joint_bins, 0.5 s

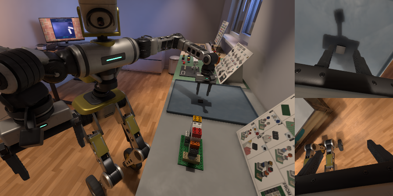R joints -11 116 17 123 114 -80 37, 332 -327 225, 0 0 -100, 0 -100 0, 110. L joints 88 94 -97 111 87 -81 -43, 328 456 87, 0 0 -100, -87 -49 0, 48. Torso joints 329. Base. Camera 641 -339 520, -60 61 -51, 71 70 1

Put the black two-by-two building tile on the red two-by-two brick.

128 128 128 128 128 128 128 255 115 134 118 114 125 151 109 111 128 128 128 128
